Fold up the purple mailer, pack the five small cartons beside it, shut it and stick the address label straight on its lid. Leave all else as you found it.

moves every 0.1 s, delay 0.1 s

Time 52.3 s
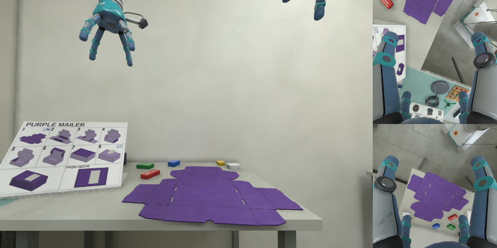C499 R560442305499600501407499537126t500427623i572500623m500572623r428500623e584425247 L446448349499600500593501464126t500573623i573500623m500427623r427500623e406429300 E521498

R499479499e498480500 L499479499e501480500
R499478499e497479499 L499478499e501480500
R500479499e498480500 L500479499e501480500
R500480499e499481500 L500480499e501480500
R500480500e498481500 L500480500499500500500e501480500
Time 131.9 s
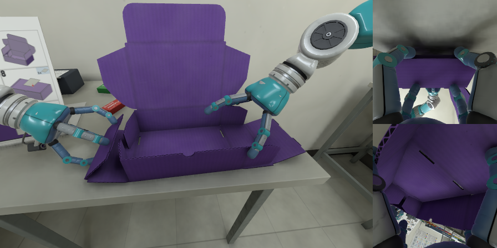C539 R527555316442581492508497400126t500411612i586500614m500586614r419500617e612474293 L452557308579560510449556565079t500546623i546500623m500454623r454500623e368506247 E494538

L527476505498500511500
L532483506499500512500t500498500
L533494505499500511500i498500500
Rt500504503i496500503m500495504r501500501 L524500503498500514500t500498500e520487531
L513503502497500518500t500498500i498500500e519483529
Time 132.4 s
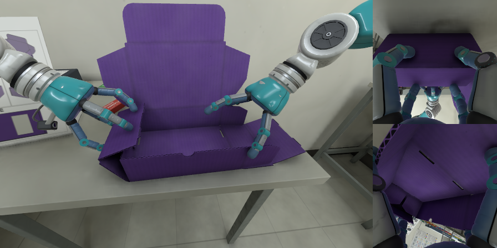C539 R526555316442581492508497400126t500411612i586500614m500586614r419500617e612473293 L465549310568572508441549564079t500547623i547500623m500454623r455500623e373498261 E494538

L508504502498500519500t500498500
R499507498 L507505502498500520500
L507506501497500520500
L506506501497500520500i501500500
L505505501498500520500t500501500
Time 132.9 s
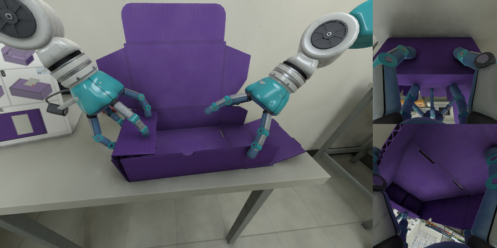C539 R526554316441581493508497400126t500412613i586500615m500586615r420500618e612473293 L470552310540592505427529562077t500545623i545500623m500454623r455500623e385490275 E494538

L505505501498500520500
L505506501497499519500
L505507501497500518500m500501501
L503505501498500513500
L501503500499500507500
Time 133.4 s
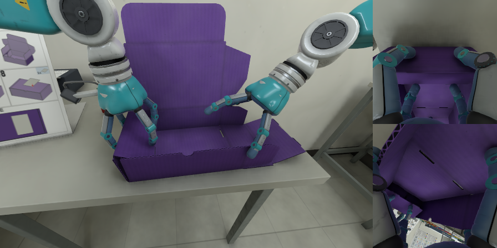C539 R526554316441581493508497400126t500412613i586500615m500585616r420500618e612473293 L471555311506600500421504561078t500546623i546500623m500454623r454500623e402486286 E494538

hold
hold
hold
L499501501501500500500t500495500i495500500m500505499r505500500
L499502501503500500500
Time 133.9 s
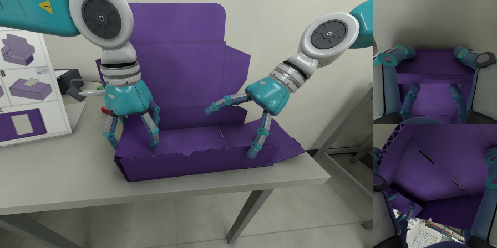C539 R526554316441581492508497400126t500413613i586500615m500585616r420500618e612473293 L471556310500600499421500561078t500546623i546500623m500454624r455500623e405486287 E494538

L498502501505500501500t500495500i495500500r505500500
L497501501506500502500t500501500i495500500m500505500r505500500
L497501501507500502500t500501500i495500500r505500500
L497501501507500502500i495500500r505500500
L497501501508500502500i495500500r505500500
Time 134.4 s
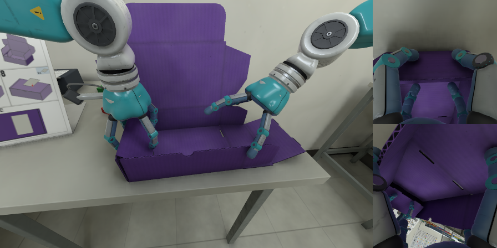C539 R526554316441581492508497400126t500413613i586500615m500585616r420500618e612473293 L470557311498600508421494561074t500542623i539500623m500455623r461500623e404486286 E494538

L497501501509501502500i495500500m500505500r505500500
L497501502509501502500i495500500m500505500r505500500
L497501502509500502500i495500500r505500500
L498501501509500502500i495500500m500505500r504500500e501497501
L498501501509500502500i495500500m500505500r504500500
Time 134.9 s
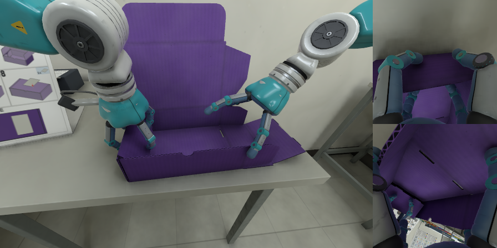C539 R526554316441581492508497400126t500413613i586500615m500585616r420500618e612473293 L469558312495597524422482559073t500543623i532500623m500457623r468500623e403486286 E494538

L498501502509500502500i495500500m500505500r504500500
L497502501509500502500i495500500m500505500r504500500
L497502502509500502500i495500500m500505500r504500500
L497502502509501502500i495500500m500500499r499500500
L497502502510501502500i495500500m500499500r499500500
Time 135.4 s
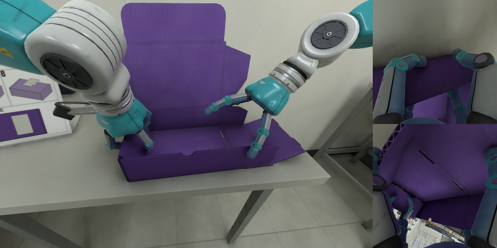C539 R526554316441581492508497400126t500413613i586500615m500585616r420500618e612473293 L468559312492591540422470555069t500543623i525500623m500460624r473500623e403486286 E494538

L497503502509500502500i495500500m500499500
L497503502508500502500i495500500
L498503502507500502500i495500500
L498502502i495500500m500501500
Li495500500m500501500
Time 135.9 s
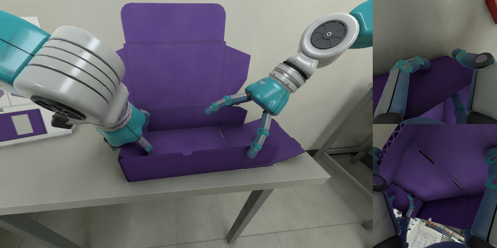C538 R526554316441581493508497400126t500413613i586500615m500585616r420500618e612474293 L467560314490584554424459550072t500543623i518500623m500457623r471500623e404489286 E494538

Li495500500m500501500
Li495500500m500501500
Li494500500m500501500
Lt500499500i498500499r501500500
Lt500489498i486500492m500516498r514500495
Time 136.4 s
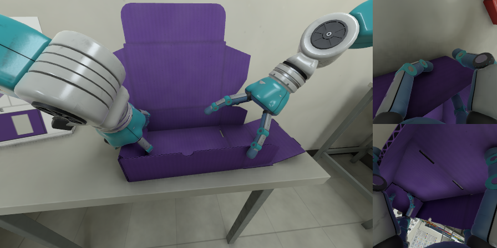C538 R526554316441581493508497400126t500413613i586500615m500585616r420500618e612473293 L466560314490583555424458550073t500543623i513500624m500456623r471500623e404489286 E494538

Lt500479495i475500482m500530492r527500488
Lt500475492i468500474m500538486r534500481
Li470500475m500532487
Lt500493497i472500477m500522490r528500483
Lt500500501m500514494r525500485
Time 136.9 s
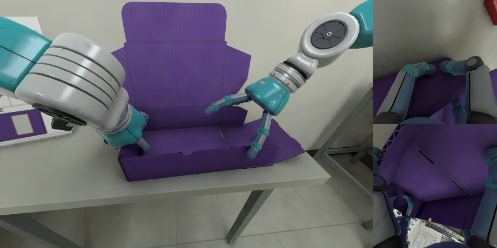C539 R527554316441581493508497400126t500413613i586500615m500585616r420500618e612473293 L466560314490583555424458550026t500517616i508500621m500478618r481500620e404489285 E494538

Lt500502502
hold
Lm500514494
Rt500504502i494500503m500494502r502500500 L500501500t500503501i477500483m500509497r520500489
Rt500506504i492500505m500492504r504500502 L500504500501500499500t500506502i480500486m500505498r516500491
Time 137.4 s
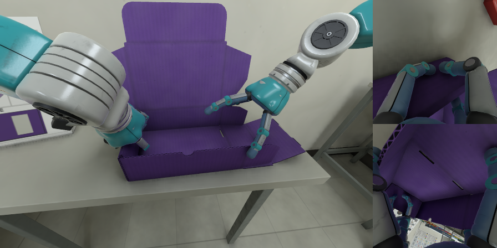C539 R527554316441581493508497400126t500413613i586500615m500585616r420500618e612473293 L466560314490583554424458550026t500518617i508500621m500478619r481500621e404489286 E494538

L500507500t500508502i483500488m500502499r513500493
L500509500t500507502i485500490m500500501r511500494
L501511501t500505501i486500491m500498501r510500495
L502513501499500501500t500503501i489500493m500497501r509500496
L503513501498500503500t500503501i490500495m500497501r509500497
